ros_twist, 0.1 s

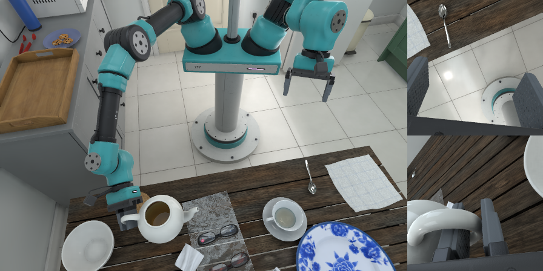R 937 -282 103, 86 34 -38, 10 -84 -53, 16. L 589 206 321, 42 -2 -91, -30 -95 -12, 94. Camera 1098 -24 817, -57 -8 -82, -9 100 -3

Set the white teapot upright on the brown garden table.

right_twist: {linear: {x: -0.039, y: 0.097, z: 0.042}, angular: {x: -0.09, y: 0.17, z: -0.16}}
right_gripper: {position: 0.000}
left_twist: {linear: {x: 0.167, y: 0.021, z: -0.053}, angular: {x: -0.10, y: 0.14, z: 0.36}}
left_gripper: {position: 0.094}
